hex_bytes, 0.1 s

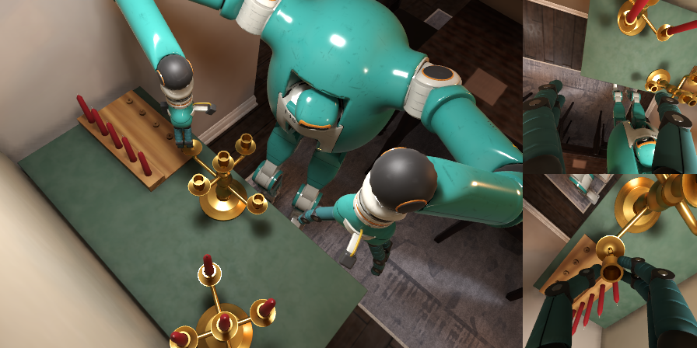R -127 793 532, 0 100 0, 9 0 -100, 20, tips 0 -18 146, 12 19 147, -12 19 147. L 195 572 182, 0 100 0, -85 0 52, 126, tips 0 75 145, 12 -74 147, -12 -74 147. Base. Camera 1014, 9 88 47, 100 -10 0

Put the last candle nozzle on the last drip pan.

81A802812800800800F47800800800800800800800800800800800800800800800000800800800800800800800800800800800800
